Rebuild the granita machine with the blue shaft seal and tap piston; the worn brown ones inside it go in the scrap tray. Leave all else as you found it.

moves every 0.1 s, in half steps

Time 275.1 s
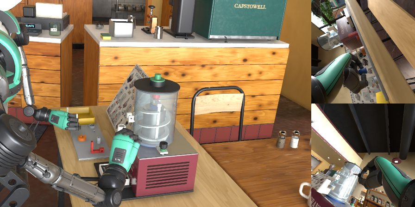C521 R490629511527514595503401514002t515536624i516560625m507545562r490543556l478542551e431594422 L427687653574530560436505576005t517468606i518440608m507456565r490458558l478459553e357591659

L501516498i500503499m499500500
Lm500500502r500501501l501501501
Li500504498m500500503r500501502l501501502
Lt500500499
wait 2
L500500500
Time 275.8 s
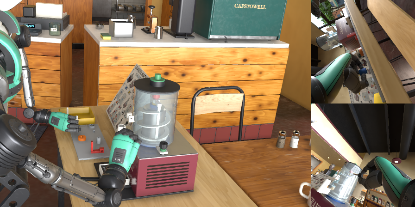C521 R490629511527514595504401514002t515536624i516560625m507545562r490543556l478542551e431594422 L427689653574530560436505576006t517469606i518441608m506456567r490458559l479460554e359593658

hold
hold
L500504500
L500510500e499510497
L500512500e498514496
L498512499e498512496
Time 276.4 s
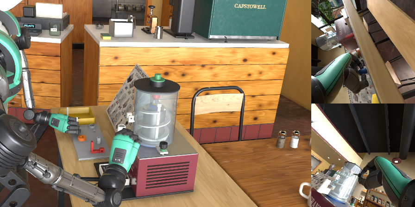C521 R490629511527514595504401514002t515536624i516560625m507545562r490543556l478542551e431594422 L427691653574530560435505576006t517469606i518441608m506456567r490458559l479460554e359595658

L500508500e495510497
L500506500
L498504499
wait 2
Lt500499500
Li500501500
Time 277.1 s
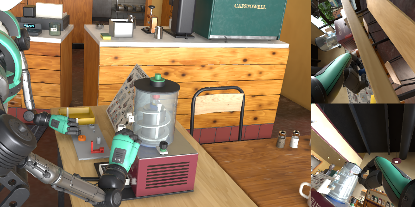C521 R490629511527514595504401514002t515536624i516560625m507545562r490543556l478542551e431594422 L427692653574530560436505576006t517469606i518440608m506456567r490458559l479460554e358596657

Lt500501500i500499500
Lt500502500i500499500
Lt500503500i500498499
Lt500503500i500498499
Lt500506500i499493499m500500501r500500501l500500501
